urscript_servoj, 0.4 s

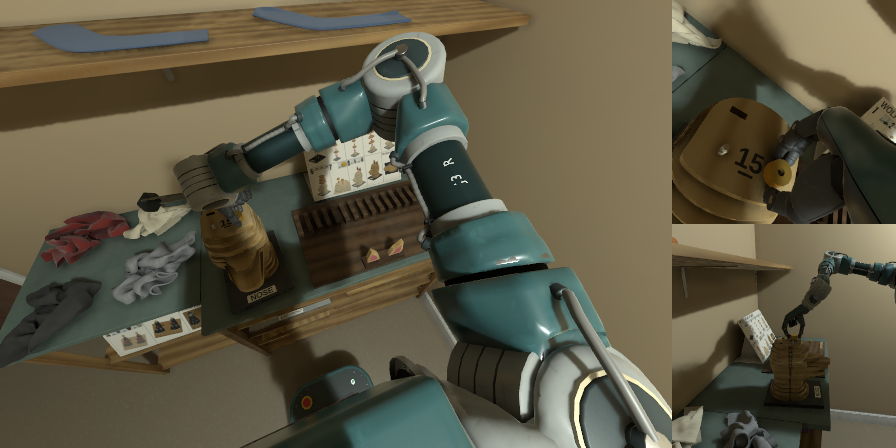R joints 105 12 -113 101 62 -71 99, 546 87 275, -1 -1 -100, 100 -2 0, 30, tips 15 23 125, 23 68 126, 7 68 125, -10 43 56, -22 42 51. Torso joints 806. Base. Head -20 53. Camera 124 -27 719, 56 -20 -80, -34 -94 0
servoj([1.8305, 0.2083, -1.9697, 1.7603, 1.0833, -1.2323, 1.7270])
rq_move(176)
set_thumb([0.015, 0.023, 0.125])
set_index([0.023, 0.068, 0.126])
set_middle([0.007, 0.068, 0.125])
set_ring([-0.010, 0.043, 0.056])
set_little([-0.022, 0.042, 0.051])
set_torso([0.806])
set_base([0.000, 0.000, 0.0000])
set_head([-0.3512, 0.9303])

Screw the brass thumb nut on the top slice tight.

servoj([1.8364, 0.3775, -2.0034, 1.7572, 1.2613, -0.7153, 0.8663])
rq_move(174)
set_thumb([0.015, 0.024, 0.125])
set_index([0.023, 0.070, 0.126])
set_ring([-0.010, 0.040, 0.062])
set_little([-0.021, 0.039, 0.055])
set_torso([0.805])
set_head([-0.3496, 0.9289])
